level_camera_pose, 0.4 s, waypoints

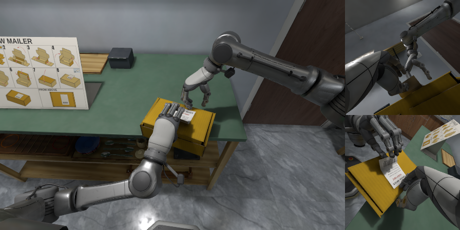R 96 462 448, 19 98 -12, -98 19 4, 35, tips 15 26 134, 24 78 136, 7 77 137, -11 76 131. L 21 424 357, 31 38 87, -12 93 -35, 28, tips 15 -27 134, 24 -72 135, 6 -72 135, -12 -73 131. Base. Camera 560, 0 76 65, 100 0 0
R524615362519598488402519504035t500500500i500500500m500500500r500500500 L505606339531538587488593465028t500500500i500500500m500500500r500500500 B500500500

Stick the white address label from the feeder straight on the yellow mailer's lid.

R524617355520597488402521504033i499498501m500499499r500499500 L484596336535538585486592465020t501492499r500501500
